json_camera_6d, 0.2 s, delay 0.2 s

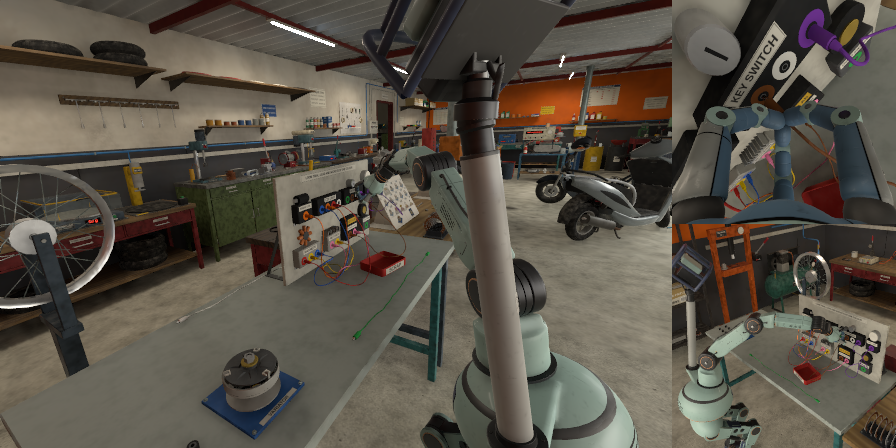R 107 -114 1394, -50 53 68, 69 72 -5, 1, tips 0 -7 131, 8 3 133, -9 3 133. Base. Camera 1333, -5 -96 -28
{"arm": {"position": [0.107, -0.114, 1.394], "rotation": [0.519, -0.447, 0.728, 0.690, 0.723, -0.048], "gripper": 0.001, "thumb": [0.000, -0.007, 0.131], "index": [0.008, 0.003, 0.133], "middle": [-0.009, 0.003, 0.133]}, "base": [0.000, 0.000, 0.000]}

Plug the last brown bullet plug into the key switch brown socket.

{"arm": {"position": [0.099, -0.116, 1.399], "rotation": [0.519, -0.448, 0.728, 0.689, 0.723, -0.047], "gripper": 0.000, "thumb": [0.000, -0.003, 0.128], "index": [-0.004, -0.002, 0.125], "middle": [0.002, -0.001, 0.126]}, "base": [0.000, 0.000, 0.000]}
